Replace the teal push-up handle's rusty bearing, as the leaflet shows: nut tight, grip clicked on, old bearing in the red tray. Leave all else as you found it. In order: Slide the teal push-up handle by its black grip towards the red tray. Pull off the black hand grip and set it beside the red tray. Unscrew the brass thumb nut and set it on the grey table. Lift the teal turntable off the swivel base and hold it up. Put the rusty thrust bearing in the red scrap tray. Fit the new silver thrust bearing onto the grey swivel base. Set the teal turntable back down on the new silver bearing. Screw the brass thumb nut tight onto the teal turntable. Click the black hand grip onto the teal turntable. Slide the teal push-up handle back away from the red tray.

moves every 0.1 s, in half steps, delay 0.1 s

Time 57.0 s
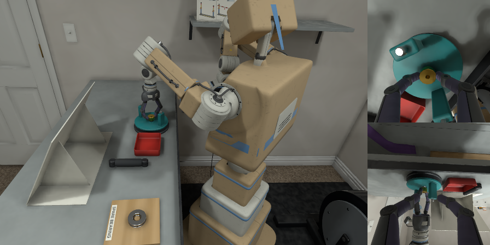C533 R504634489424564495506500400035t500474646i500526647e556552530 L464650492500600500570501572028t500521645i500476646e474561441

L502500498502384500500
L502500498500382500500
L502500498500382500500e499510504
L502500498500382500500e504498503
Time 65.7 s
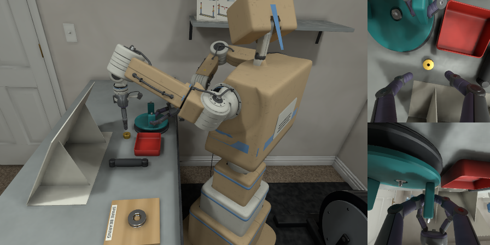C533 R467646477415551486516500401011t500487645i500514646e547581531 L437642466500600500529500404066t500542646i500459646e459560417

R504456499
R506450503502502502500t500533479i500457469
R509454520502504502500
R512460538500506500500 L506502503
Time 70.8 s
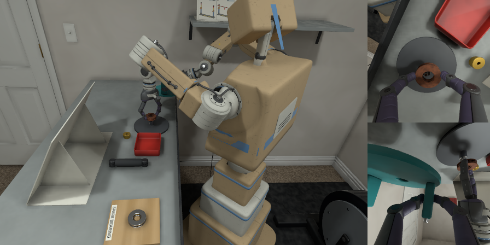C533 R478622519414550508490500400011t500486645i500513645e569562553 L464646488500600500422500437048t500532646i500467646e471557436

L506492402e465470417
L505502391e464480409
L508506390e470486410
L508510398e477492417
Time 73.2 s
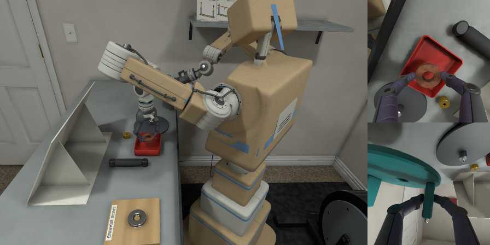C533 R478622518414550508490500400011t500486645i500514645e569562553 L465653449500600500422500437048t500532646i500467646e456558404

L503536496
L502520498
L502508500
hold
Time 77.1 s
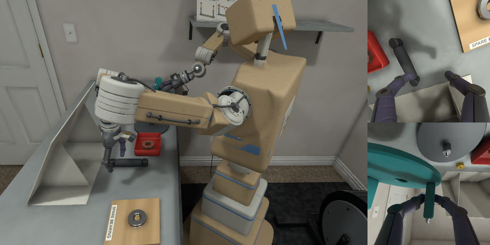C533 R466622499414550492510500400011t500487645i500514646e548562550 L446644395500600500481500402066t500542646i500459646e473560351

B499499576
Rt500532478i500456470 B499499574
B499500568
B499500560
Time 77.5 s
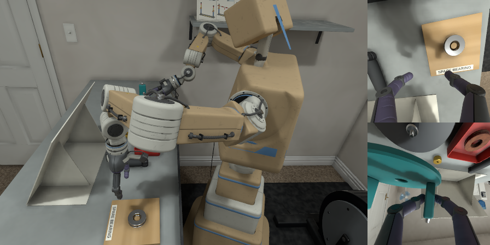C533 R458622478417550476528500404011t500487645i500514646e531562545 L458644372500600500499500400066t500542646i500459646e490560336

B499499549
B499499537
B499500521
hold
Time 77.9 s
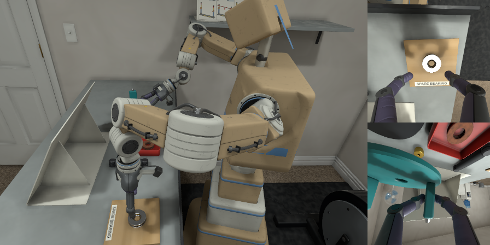C533 R454622462421550465541500409011t500487645i500514646e516562537 L469644357500600500513500401066t500542646i500459646e508560324

hold
hold
hold
hold
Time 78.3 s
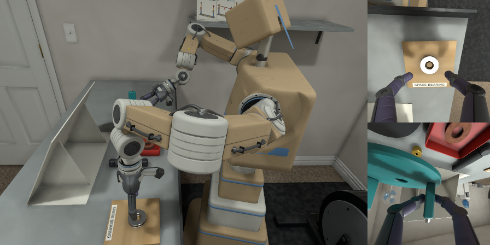C533 R454622461421550465541500409011t500487645i500514646e516562537 L469644357500600500513500401066t500542646i500459646e508560324

L504510501
L504522499
L506538499
L506546499
L504550499
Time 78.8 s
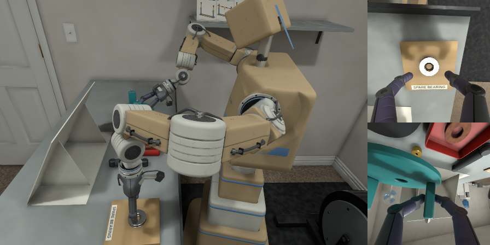C533 R454622461421550465541500409011t500487645i500514646e516562537 L469648357500600500513500401066t500542646i500459646e508562324

L504546499t500494500i500506500
L504536501t500488500i500512500
L502524500t500496500i500504500
L502512500t500495499i500508499
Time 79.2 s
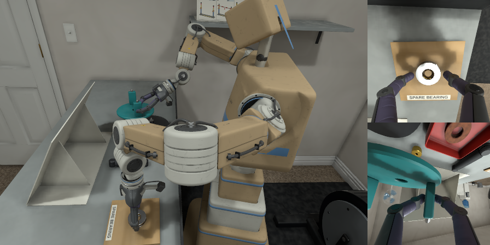C533 R454622461421550465541500409011t500487645i500514646e516562537 L469657356500600500513500401052t500534646i500465647e506567324

Lt500491498i500515497
Lt500485496i500523494
hold
Lt500484496i500523494
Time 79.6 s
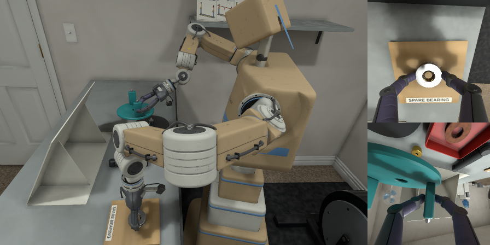C533 R454622461421550465541500409011t500487645i500514646e516562537 L469658356500600500513500401048t500533645i500468646e506567324

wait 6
L504498503
hold
hold
hold
L502494500
L502488502
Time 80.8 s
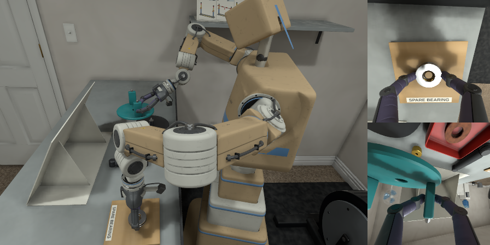C533 R454622461421550465541500409011t500487645i500514646e516562537 L470658356500600500513500401048t500533645i500468646e506567323

L501478508500502500500
L499470518498504500500
L494466539498508500500
L488468563500514500500
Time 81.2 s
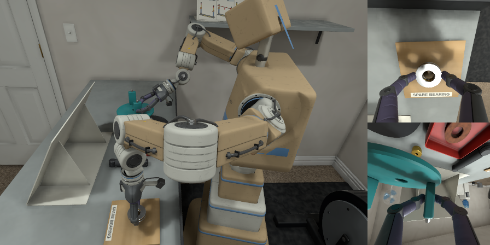C533 R454622461421550465541500409011t500487645i500514646e516562537 L469653358500600500511500401048t500533645i500468646e506565324

L482474584500520500500
Rt500532479i500455469 L480480600500522500500
L478482610500524500500
L476484612502526500500
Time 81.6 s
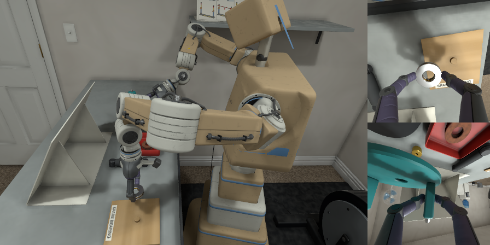C533 R454622461421550465541500409011t500487645i500514646e516562537 L465648376500600499497499400048t500533645i500468646e498560336

L476482614502526500500e466476600
L478484612500526500500e473476605
L478482612500526502500e480480608
L478484614502526502500e486488611
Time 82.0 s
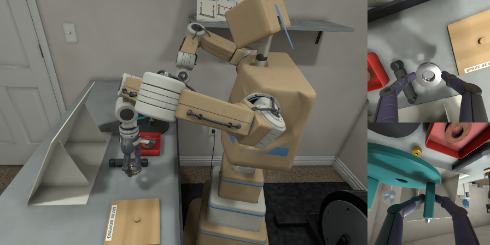C533 R454622461421550465541500409011t500487645i500514646e516562537 L459644399501600499478500402048t500533645i500468646e490556356

L476484610502524500500e494494612
L477484608502524500500e504494616
L480484596502522502500
L485486581500518502500
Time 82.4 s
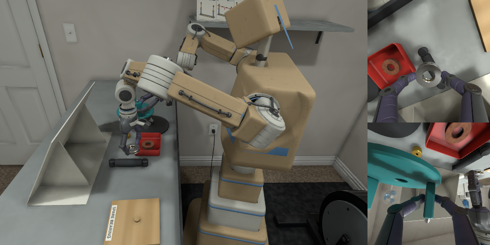C533 R454622462421550465541500409011t500487645i500514646e516562537 L453640425500600500460500408048t500533645i500468646e489556385

L491492557500512502500
L495496534502508502500
L498498514
hold
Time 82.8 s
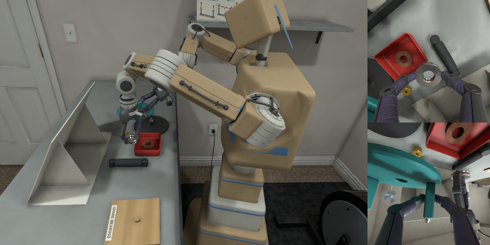C533 R454622462421550465541500409011t500487645i500514646e516562537 L452639433500600500454500411048t500533645i500468646e491557394

L502502498500500500500
hold
hold
hold
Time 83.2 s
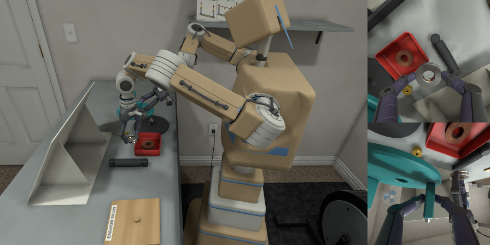C533 R454622462421550465541500409011t500487645i500514646e516562537 L451639434500600500454500411048t500533645i500468646e491557395

hold
L505502495
L505502493
hold
hold
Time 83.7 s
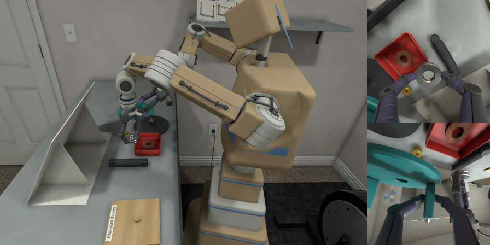C533 R454622462421550465541500409011t500487645i500514646e516562537 L451639433500600500454500411048t500533645i500468646e491557395

hold
B500500499
B500500490
B501501476
B501501461
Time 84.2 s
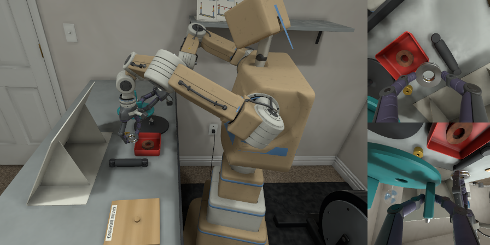C533 R455622464420550466539500408011t500487645i500514646e517562537 L451639435500600500452500412048t500533645i500468646e490557395

B501501447
B502501436
B502501428
B502501424
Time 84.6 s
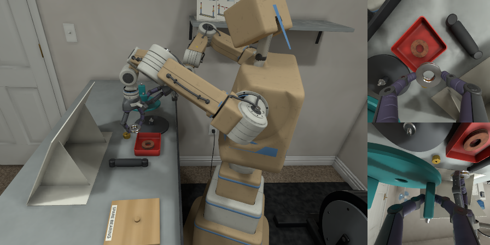C533 R459622482416550479524500403011t500487645i500514646e530562544 L451639454500600500439500421048t500533645i500468646e484557407

B502501423
B502501427
B502501435
B502501445
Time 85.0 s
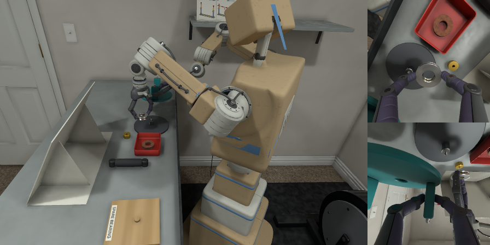C533 R471622508413550499501500400011t500487645i500514646e557562552 L457639483500600500422500437048t500533645i500468646e477557432

B501501456
B501501471
hold
Rt500531480i500455468
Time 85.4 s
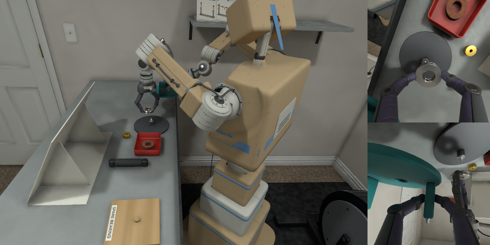C533 R477622517414550507492500400011t500487645i500514646e566562553 L460639493500600500417500445048t500533645i500468646e476557440

hold
hold
hold
L507508495
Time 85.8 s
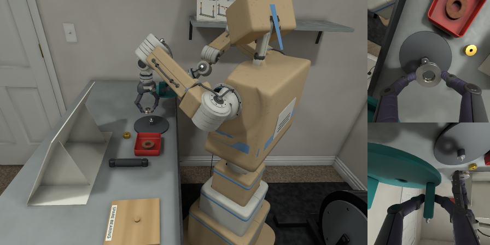C533 R476622517414550507492500400011t500487645i500514646e566562553 L460639493500600500417500444048t500533645i500468646e476557440

L511516494
L515528492
L517536493
L516542490
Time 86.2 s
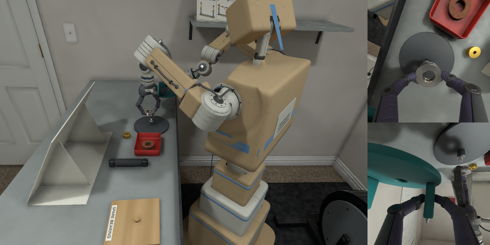C533 R476622516414550507492500400011t500487645i500514646e566562553 L462643492500600500417500444048t500533645i500468646e475558440

L513542492
L509536495
L507530497
L503526496
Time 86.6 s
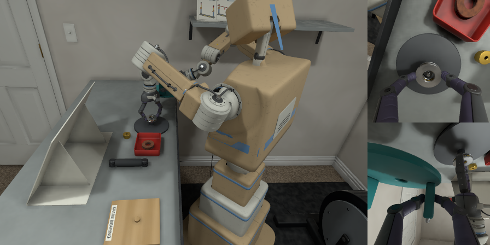C533 R476622516414550507492500400011t500487645i500514646e566562553 L464651491500600500417500444048t500533645i500468646e473563440

L503526496
L501524496
L503522496
L503516496
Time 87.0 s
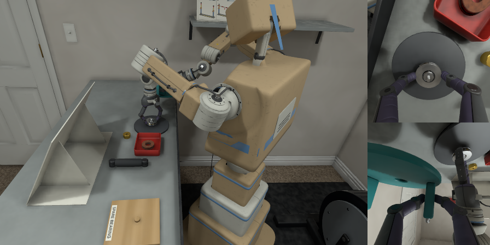C533 R476622517414550507492500400011t500487645i500514646e566562553 L464656491500600500417500444048t500533645i500468646e472567440

L503510496
hold
hold
hold
